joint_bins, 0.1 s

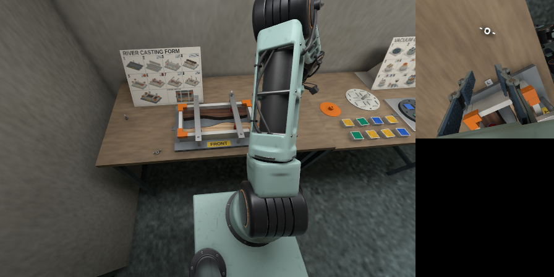R joints 3 48 -40 94 37 53 47, 489 -269 956, 0 1 -100, -97 25 0, 46. Torso joints 430. Base. Head -5 58. Camera -11 129 1552, 53 -5 -85, -9 -100 0

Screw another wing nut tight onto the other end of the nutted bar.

140 128 135 130 123 122 96 85 128 128 128 128 128 128
